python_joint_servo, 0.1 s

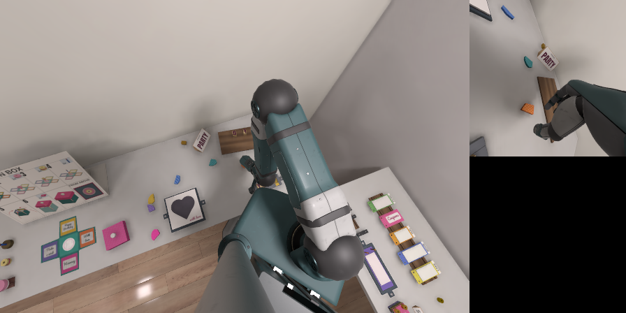R joints -53 66 134 -60 -28, 284 290 97, 30 -8 -95, 26 97 0, 22, tips 15 21 124, 15 73 125, 6 44 75. Torso joints 859. Base. Head 31 69. Camera -12 202 984, 31 18 -93, 51 -86 0
arm.servo_j([-0.920, 1.150, 2.331, -1.049, -0.495])
arm.gripper.move(0.022)
arm.move_thumb(0.015, 0.021, 0.124)
arm.move_index(0.015, 0.073, 0.125)
arm.move_middle(0.006, 0.044, 0.075)
torso.move(0.859)
base.move(0.000, 0.000, 0.000)
head.move(0.533, 1.198)

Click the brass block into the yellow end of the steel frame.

arm.servo_j([-1.033, 1.129, 2.209, -0.917, -0.517])
arm.move_thumb(0.015, 0.022, 0.125)
arm.move_middle(0.007, 0.044, 0.074)
